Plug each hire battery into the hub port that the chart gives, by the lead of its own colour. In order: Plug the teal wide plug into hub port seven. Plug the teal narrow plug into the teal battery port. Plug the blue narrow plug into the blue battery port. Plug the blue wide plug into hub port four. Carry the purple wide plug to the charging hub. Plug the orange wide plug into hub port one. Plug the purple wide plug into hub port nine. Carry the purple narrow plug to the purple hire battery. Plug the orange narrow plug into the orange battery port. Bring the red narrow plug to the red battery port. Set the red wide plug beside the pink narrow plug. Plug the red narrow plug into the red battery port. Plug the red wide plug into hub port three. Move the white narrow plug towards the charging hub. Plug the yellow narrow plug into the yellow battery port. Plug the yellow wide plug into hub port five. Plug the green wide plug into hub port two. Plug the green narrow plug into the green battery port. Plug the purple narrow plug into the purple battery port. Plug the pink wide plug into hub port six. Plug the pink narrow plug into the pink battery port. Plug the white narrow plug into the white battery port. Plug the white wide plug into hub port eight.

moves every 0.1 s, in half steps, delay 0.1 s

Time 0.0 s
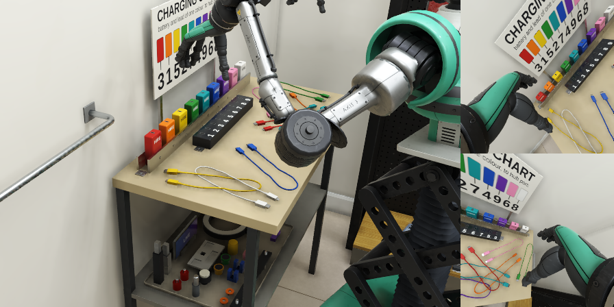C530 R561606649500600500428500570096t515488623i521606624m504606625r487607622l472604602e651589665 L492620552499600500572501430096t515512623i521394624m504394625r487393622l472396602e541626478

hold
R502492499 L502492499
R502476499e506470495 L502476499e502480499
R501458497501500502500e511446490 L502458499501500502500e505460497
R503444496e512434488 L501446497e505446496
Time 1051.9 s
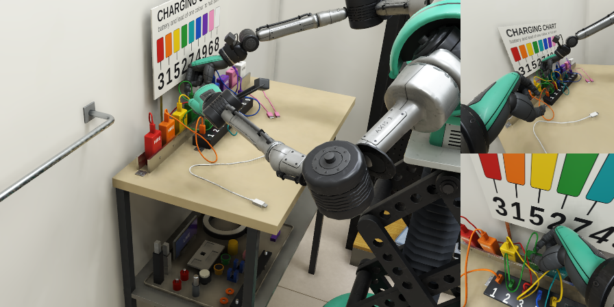C530 R481663607473586456409491540000t517538623i516559625m506545563r490543556l478542551e598601625 L500645542516580558551543426014t515474624i515432625m507457574r490460566l478461559e547615425

hold
R504524498t503534482i507463479
hold
hold
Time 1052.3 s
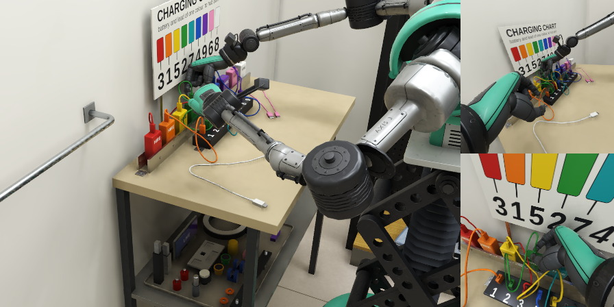C530 R481663607473586456409491540000t517538623i516559625m506545563r490543556l478542551e598601625 L499645542516580558551543426014t515474624i515432625m507457574r490460566l478461559e547615425

R504524498
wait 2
R502512499
R500500500e494490501
R498496501
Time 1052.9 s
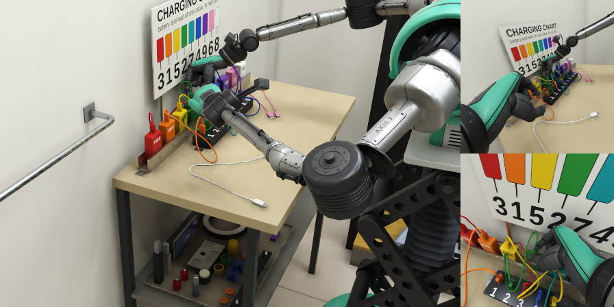C530 R481663607473586456408492539000t518538623i516559626m506545563r490543556l478542551e598601625 L499645542516580558551543426014t515474624i515432625m507457574r490460566l478461559e547615425

R500494500
R500494500
hold
hold
hold
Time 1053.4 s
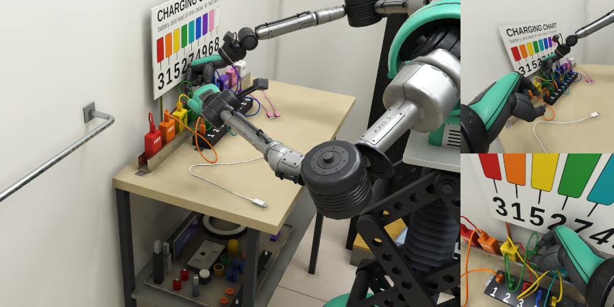C530 R481663607474586456408493539000t517538623i516559626m506545563r490543556l478542551e597600625 L499645542517580558551543426014t515474624i515432625m507457574r490460566l478461559e547615425

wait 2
R500496500t502527487i505471486
R502498499t501510497i502489497
Rt500499500i500501500
Rt500499500i499501500
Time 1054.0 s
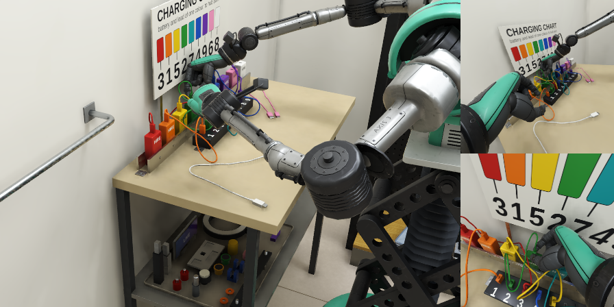C530 R481663607474586456408493539000t517537624i516559626m506545563r490543556l478542551e597600625 L499645542517580558551543426014t515474624i515432625m507457574r490460566l478461559e547615425

Rt500499499i499501499
Rt500498499i499501499
Rt500494500i500505500m500500502r500499501l500499501
Ri500505500m500501504r500497503
